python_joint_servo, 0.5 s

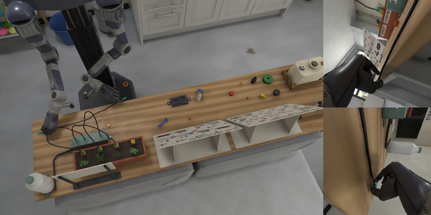R joints -7 -5 0 91 -54 -51 5, 463 -322 822, 7 -78 -63, 100 9 0, 6, tips 15 32 124, 15 62 126, 7 44 74, -10 40 66, -21 39 60. L joints -33 0 -27 74 -74 -103 76, 365 138 816, 22 73 -65, -81 -23 -54, 7, tips 15 -31 124, 15 -62 126, 7 -44 74, -10 -40 66, -22 -39 60. Torso joints 641. Base. Camera 1092 216 2206, -40 11 -91, 24 97 1
right.servo_j([-0.117, -0.082, 0.004, 1.584, -0.947, -0.898, 0.086])
right.gripper.move(0.006)
right.move_thumb(0.015, 0.032, 0.124)
right.move_index(0.015, 0.062, 0.126)
right.move_middle(0.007, 0.044, 0.074)
right.move_ring(-0.010, 0.040, 0.066)
right.move_little(-0.021, 0.039, 0.060)
left.servo_j([-0.580, 0.007, -0.472, 1.283, -1.291, -1.802, 1.332])
left.gripper.move(0.007)
left.move_thumb(0.015, -0.031, 0.124)
left.move_index(0.015, -0.062, 0.126)
left.move_middle(0.007, -0.044, 0.074)
left.move_ring(-0.010, -0.040, 0.066)
left.move_little(-0.022, -0.039, 0.060)
torso.move(0.641)
base.move(0.000, 0.000, 0.000)

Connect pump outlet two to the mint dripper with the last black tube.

right.servo_j([-0.116, -0.082, 0.005, 1.581, -0.941, -0.898, 0.082])
right.gripper.move(0.001)
right.move_thumb(0.015, 0.040, 0.124)
right.move_index(0.016, 0.051, 0.126)
left.servo_j([-0.581, 0.007, -0.473, 1.284, -1.291, -1.803, 1.331])
left.gripper.move(0.000)
left.move_thumb(0.015, -0.038, 0.124)
left.move_index(0.016, -0.056, 0.125)
left.move_little(-0.021, -0.039, 0.060)
